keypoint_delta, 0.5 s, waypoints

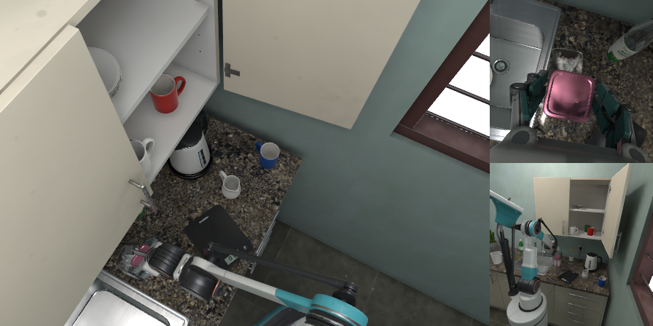R -264 1283 281, -42 88 21, 46 0 89, 86. Camera 1465, 3 90 43, 100 -4 0

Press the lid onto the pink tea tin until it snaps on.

R459499507509499501477500480
